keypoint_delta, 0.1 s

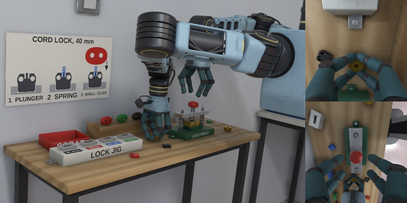R 162 206 1286, 0 100 0, 70 0 -71, 46, tips 19 -31 131, 19 31 131, -19 31 131, -19 -31 131. L 35 343 1175, 0 100 0, -71 0 71, 0, tips 19 8 130, 19 -8 130, -19 -7 130, -19 8 130. Base. Camera 360, 2 19 98, 100 -9 0

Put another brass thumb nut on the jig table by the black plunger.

R500500500496500503503500497t500500500i500499500m500500500r500501500 L500501500490499512511499491t500508501i500491501m500491501r500509501 B500500500
